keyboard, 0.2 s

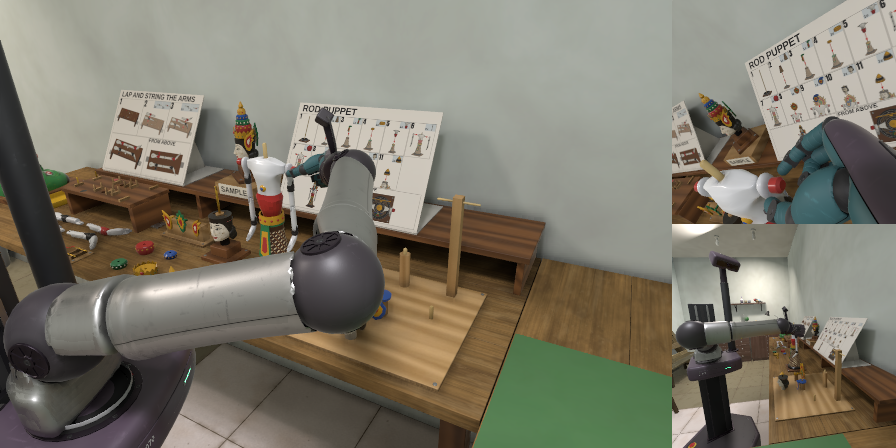R -95 306 948, -81 34 48, 51 0 86, 13, tips 15 27 124, 15 67 126, 7 42 70, -10 41 62, -21 39 56. Base. Camera 592, -2 42 91, 100 4 0

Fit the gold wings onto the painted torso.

> d9 r5 s6 x1 middle 0 0 1 ring 0 0 2 little 0 0 1
